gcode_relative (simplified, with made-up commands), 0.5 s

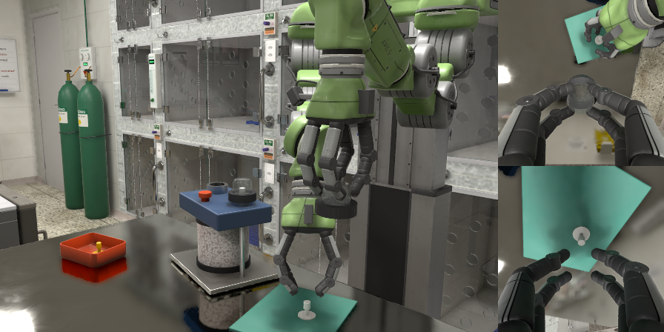R 595 230 969, 26 22 -94, -64 77 0, 28, tips 18 -22 147, 18 22 147, -18 22 147, -18 -22 147. L 648 323 1167, 0 0 -100, -100 2 0, 17, tips 18 16 145, 18 -17 145, -18 -16 145, -18 15 145. Base. Camera 1164 696 1315, -67 -72 -19, -73 68 0

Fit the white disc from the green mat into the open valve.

T1 G91 G1 X0.4 Y-1.1 Z-0.9 A0.0 B0.0 C0.0 S27.6
T1 M100 (thumb) 0.0 1.0 0.0
T1 M100 (index) 0.0 -1.0 0.0
T1 M100 (middle) 0.0 -1.0 0.0
T1 M100 (ring) 0.0 1.1 0.0
T2 G91 G1 X0.0 Y0.0 Z0.0 A0.0 B0.0 C0.0 S1.3
T2 M100 (ring) 0.0 0.0 1.0
